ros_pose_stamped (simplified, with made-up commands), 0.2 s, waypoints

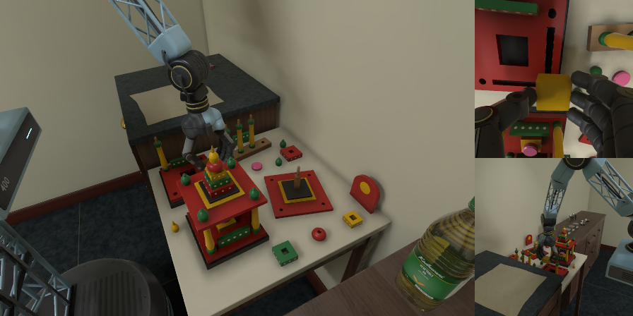R 616 35 861, 5 -6 -100, 99 10 4, 45, tips 0 -36 176, 30 32 178, 0 33 178, -30 32 178. Base. Camera 504 -579 1364, 24 74 -63, 93 -36 -7
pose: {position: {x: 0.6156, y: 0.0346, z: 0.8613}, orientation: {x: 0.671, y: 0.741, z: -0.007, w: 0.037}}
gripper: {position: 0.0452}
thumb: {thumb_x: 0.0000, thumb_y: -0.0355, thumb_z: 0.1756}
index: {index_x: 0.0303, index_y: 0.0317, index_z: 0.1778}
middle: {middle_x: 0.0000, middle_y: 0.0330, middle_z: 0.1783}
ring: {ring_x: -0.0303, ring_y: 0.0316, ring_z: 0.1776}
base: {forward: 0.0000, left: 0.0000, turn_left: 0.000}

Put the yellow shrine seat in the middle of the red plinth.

pose: {position: {x: 0.5736, y: 0.0589, z: 0.8596}, orientation: {x: 0.648, y: 0.761, z: -0.008, w: 0.035}}
gripper: {position: 0.0307}
thumb: {thumb_x: 0.0000, thumb_y: -0.0255, thumb_z: 0.1732}
index: {index_x: 0.0303, index_y: 0.0271, index_z: 0.1769}
middle: {middle_x: 0.0000, middle_y: 0.0252, middle_z: 0.1766}
ring: {ring_x: -0.0303, ring_y: 0.0272, ring_z: 0.1768}
base: {forward: -0.0004, left: 0.0000, turn_left: 0.000}
